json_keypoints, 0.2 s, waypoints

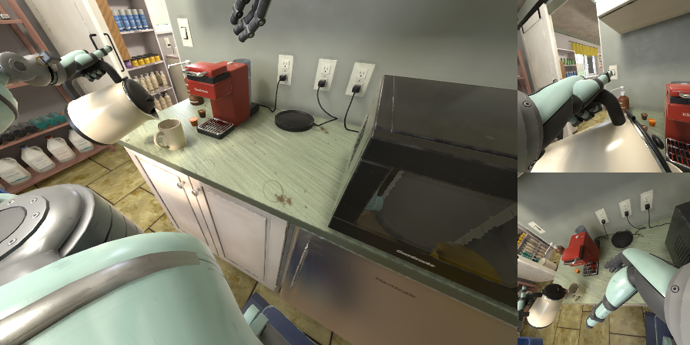R 352 336 419, -27 76 -59, 92 3 -38, 96, tips 15 -12 123, 21 106 124, 4 106 125, -13 107 122. L 307 793 248, 71 4 -70, -46 -73 -51, 0, tips 66 -95 79, 22 -37 65, 5 -36 60, -12 -35 53. Camera 112 54 417, 57 46 -68, 63 -78 -1
{"right": {"points": [384.8, 245.1, 489.7, 298.8, 334.3, 440.7, 405.9, 338.0, 396.4], "thumb": [15.0, -12.0, 123.1], "index": [21.1, 105.6, 124.2], "middle": [4.0, 106.3, 125.3], "ring": [-12.5, 106.7, 121.6]}, "left": {"points": [221.4, 788.9, 331.6, 302.4, 786.0, 242.6, 311.7, 800.5, 252.7], "thumb": [66.3, -95.3, 79.2], "index": [22.1, -37.0, 64.6], "middle": [5.2, -36.0, 60.2], "ring": [-11.8, -34.8, 52.5]}}

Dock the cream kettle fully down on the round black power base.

{"right": {"points": [385.0, 243.1, 490.1, 298.9, 332.4, 441.3, 406.1, 336.1, 397.0]}, "left": {"points": [206.0, 800.4, 322.0, 292.4, 791.7, 238.5, 301.0, 806.9, 248.3], "thumb": [64.6, -96.1, 79.3], "index": [22.1, -39.1, 59.2], "middle": [5.2, -40.0, 54.2], "ring": [-12.5, -37.9, 48.7]}}
